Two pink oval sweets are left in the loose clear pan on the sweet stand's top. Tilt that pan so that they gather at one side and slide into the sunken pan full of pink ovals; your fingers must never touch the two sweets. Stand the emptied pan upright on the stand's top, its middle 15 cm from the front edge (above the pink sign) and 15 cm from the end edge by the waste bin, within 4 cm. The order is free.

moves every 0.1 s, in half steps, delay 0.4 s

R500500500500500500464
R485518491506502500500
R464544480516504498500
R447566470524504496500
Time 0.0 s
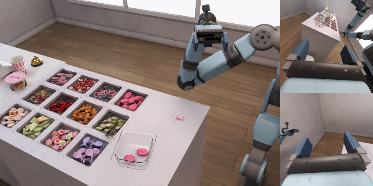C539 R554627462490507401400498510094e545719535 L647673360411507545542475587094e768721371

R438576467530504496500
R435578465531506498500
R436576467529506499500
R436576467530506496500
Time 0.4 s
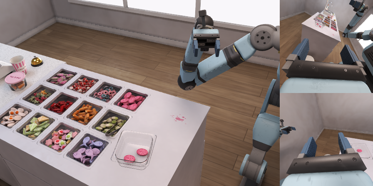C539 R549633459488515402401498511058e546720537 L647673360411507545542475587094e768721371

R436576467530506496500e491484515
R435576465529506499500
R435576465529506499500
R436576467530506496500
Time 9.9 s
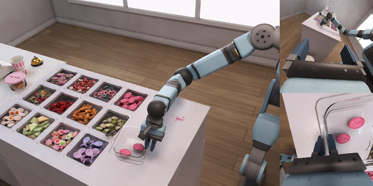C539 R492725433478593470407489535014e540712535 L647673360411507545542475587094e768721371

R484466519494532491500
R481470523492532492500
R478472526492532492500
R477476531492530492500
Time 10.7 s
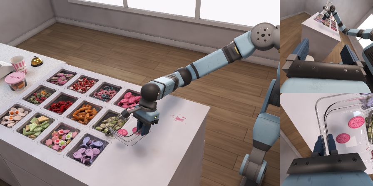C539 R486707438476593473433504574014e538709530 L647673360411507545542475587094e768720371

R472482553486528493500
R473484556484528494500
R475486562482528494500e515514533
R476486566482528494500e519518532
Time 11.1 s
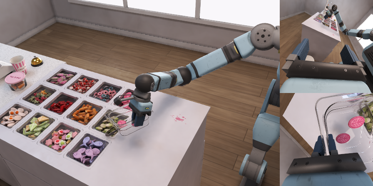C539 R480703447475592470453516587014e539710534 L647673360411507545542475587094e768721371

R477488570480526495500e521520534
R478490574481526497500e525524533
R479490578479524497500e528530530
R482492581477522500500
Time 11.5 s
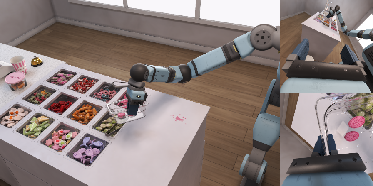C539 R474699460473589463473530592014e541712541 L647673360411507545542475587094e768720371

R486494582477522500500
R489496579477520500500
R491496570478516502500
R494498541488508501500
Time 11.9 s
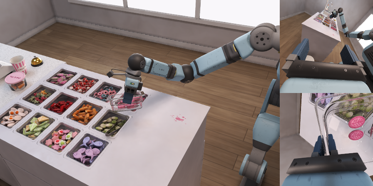C539 R470697474469584456490543590014e547717548 L647673360411507545542475587094e768720371

R499500513
R500500500500500500500
hold
R502498499498500501500
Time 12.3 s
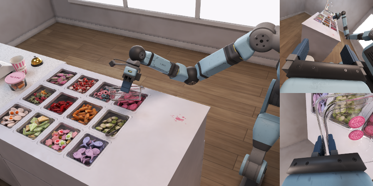C539 R467696494461574446505561579014e554725553 L647673360411507545542475587094e768720371

R506492509486496502500
R511488520473490501500e520528480
R517490525469486500500
R519492524471482499500
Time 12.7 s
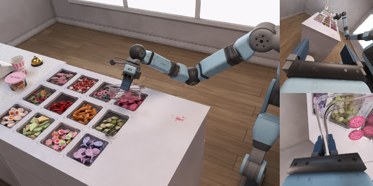C539 R466696495460573445506562578014e555726553 L647673360411507545542475587094e768720371

R519492524473480499500
R517492525471480499500
R513494528470482497500
R508496531470484495500
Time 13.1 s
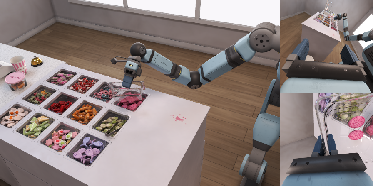C539 R469694499464562431501575567014e559731550 L647673360411507545542475587094e768721371

R499498537467490494500
R494498541466496494500
R493500543466500494500e505510472
R493504543467500494500e503508472
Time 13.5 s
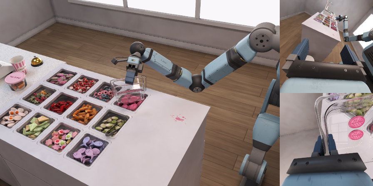C539 R472693504474547416493586551014e562734547 L647673360411507545542475587094e768721371

R492506541467500494500
R492506541467500494500
R492506539469500493500
R493508537472500495500
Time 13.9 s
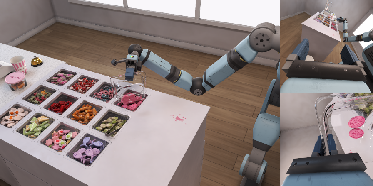C539 R472692513482522404495597523014e563736542 L647673360411507545542475587094e768720371

R493510535474500494500
R493510535474500494500e502502499
R494508534474500494500e507504513
R494510534474500494500e506502507
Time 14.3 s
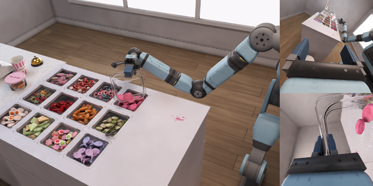C539 R470694523482499402500600499014e563737538 L647673360411507545542475587094e768721371

R494510534474500494500
R493510529476500496500
R496506517485500498500
R500500506
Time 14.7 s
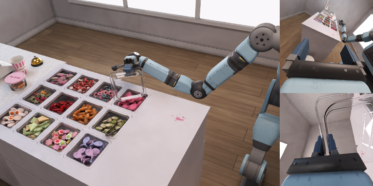C539 R468696531482480404504598479014e564738538 L647673360411507545542475587094e768721371

hold
hold
R504488483511506501500
R510476466524510504500
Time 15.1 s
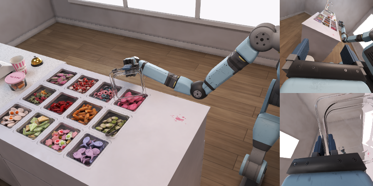C539 R467698537481465408507593463014e564738537 L647673360411507545542475587094e768720371

R516470459530510505500
R520472458532510504500
R521476455532510504500e518512506
R525480452532512504500e518512506
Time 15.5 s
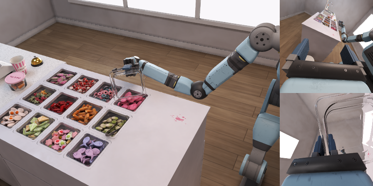C539 R467697535480468408506594466014e564738537 L647673360411507545542475587094e768720371

R529482451532512502500e521514511
R533484450532510502500e520512515
R535488450531510500500e519510518
R536492449533510500500e518508520
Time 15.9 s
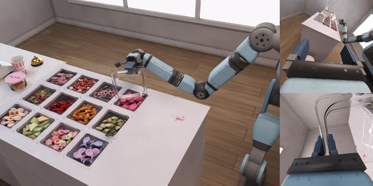C539 R471691526473490404501599490014e568741539 L647673360411507545542475587094e768720371

R539496451533510500500e516506521
R539498451531512498500e512502522
R539500451531512498500e508500523
R539502453532510498500e502494524
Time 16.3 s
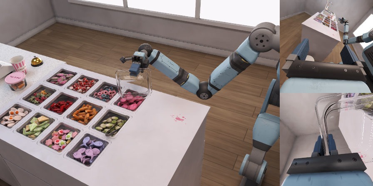C539 R477688516465511407500599511014e572743542 L647673360411507545542475587094e768720371

R540506455532510496500
R540508455532510496500
R538510457534510495500
R537512459531512494500
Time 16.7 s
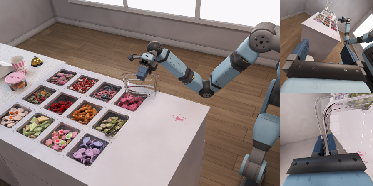C539 R486688505457533416503593535014e575744547 L647673360411507545542475587094e768721371

R538516461531512492500
R536518464531510492500
R535520466531510492500e464462530
R533522469533510491500e456446544
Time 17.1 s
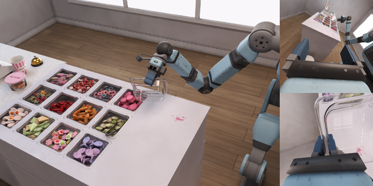C539 R495690494452557433511579560014e574741553 L647673360411507545542475587094e768720371

R530528472532510490500e450434548
R529534476530510490500e451430542
R526538479530510488500e451430533
R523538484530510488500e448426522
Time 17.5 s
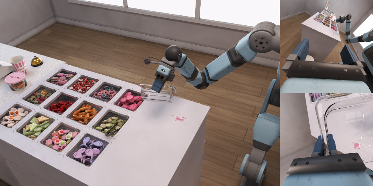C539 R503694486450573454521562576014e568735558 L647673360411507545542475587094e768720371

R519540487532510488500e448424515
R516544490531510486500e449422509
R513552495529512486500e452420504
R510558499529512486500e456424499
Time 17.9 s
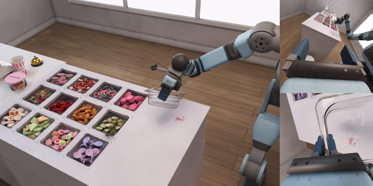C539 R510701480453585477532540586014e557721567 L647673360411507545542475587094e768720371

R505558503527510485500e463432491
R501556504525508485500e469448483
R500552506522508488500e479470481
R498544507518508489500e485484483
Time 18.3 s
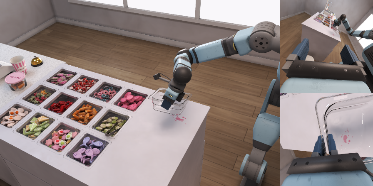C539 R513712478461592502542516589014e546703570 L647673360411507545542475587094e768721371

R499536504e490482492
R500530500e492478500
R500516500502500499500e496488499
hold
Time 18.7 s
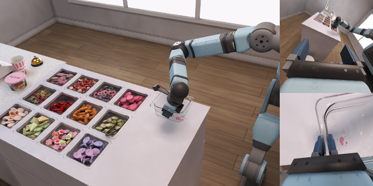C539 R514723478470593521549496587014e539692567 L647673360411507545542475587094e768720371

hold
hold
R500500500500500500535
hold
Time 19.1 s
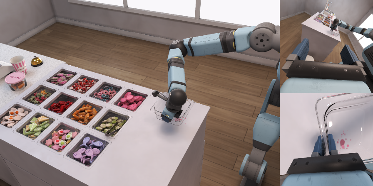C539 R514731479475593528551488585014e538689566 L647673360411507545542475587094e768720371

hold
hold
hold
hold
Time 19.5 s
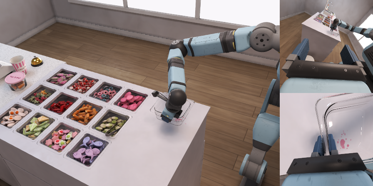C539 R514731479475593528551488585026e538689566 L647673360411507545542475587094e768720371

R502468499500500500540e488466503
R502434500500500500540e482442503
R505412503500500500540e485436504
R512408505500500500528e489444507
R526412512
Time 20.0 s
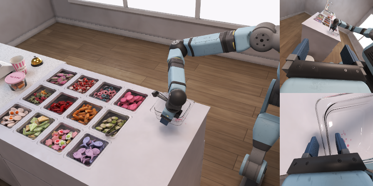C539 R514730479475593528551488585049e538689566 L647673360411507545542475587094e768720371

R539420517
R554436523
R560454526
R539476517
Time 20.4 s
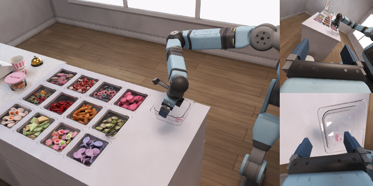C539 R516711480475593528551488585093e534676567 L647673360411507545542475587094e768720371

hold
hold
hold
hold
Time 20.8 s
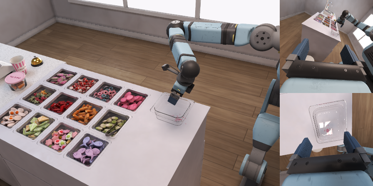C539 R527698485474593528551489585093e535664571 L647673360411507545542475587094e768720371

R502500500
hold
hold
hold
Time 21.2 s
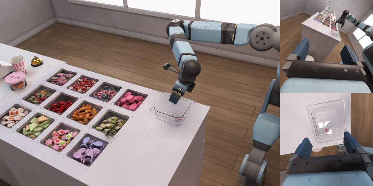C539 R527699485475593528551488585093e535662572 L647673360411507545542475587094e768720371

hold
hold
hold
hold
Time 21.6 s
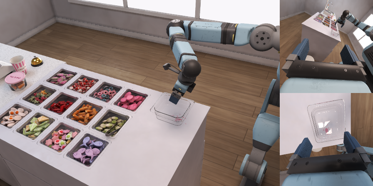C539 R528699485475593528551488585093e535663572 L647673360411507545542475587094e768720371

hold
hold
hold
hold
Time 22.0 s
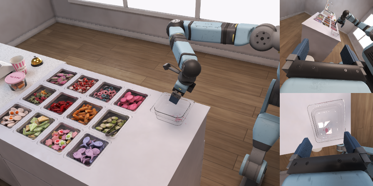C539 R528699485475593528551488585093e535663572 L647673360411507545542475587094e768720371

hold
hold
hold
hold
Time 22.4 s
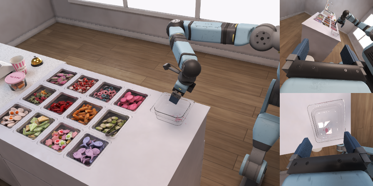C539 R528699485475593528551488585093e535663572 L647673360411507545542475587094e768720371

done
